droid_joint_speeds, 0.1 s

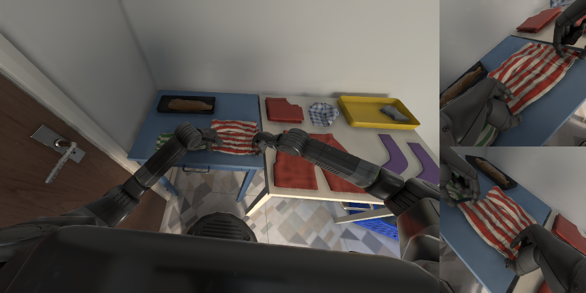R joints 47 48 -70 109 40 -52 50, 450 -125 795, -8 20 -98, 95 32 -1, 13, tips 15 27 124, 15 67 125, 7 44 74, -10 41 66, -21 39 59. L joints 24 21 -37 108 20 -76 32, 454 71 795, -4 -13 -99, -97 25 1, 21, tips 15 -22 124, 15 -72 125, 7 -44 75, -10 -40 66, -21 -39 60. Torso joints 297. Base. Head 5 55. Camera 81 5 1374, 54 5 -84, 9 -100 0

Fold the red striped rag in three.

[-0.05, -0.01, -0.01, -0.05, -0.04, 0.06, -0.01, 0.86, 0.000, 0.000, 0.000, 0.000, 0.000, 0.000, 0.000, 0.000, 0.000, 0.000, 0.000, 0.000, 0.000, 0.000, 0.000, 0.00, -0.01, -0.01, -0.06, 0.00, 0.05, -0.01, 0.78, 0.000, 0.000, 0.000, 0.000, 0.000, 0.000, 0.000, 0.000, 0.000, 0.000, 0.000, 0.000, 0.000, 0.000, 0.000, 0.000, 0.000, 0.000, 0.00, 0.00, 0.00]
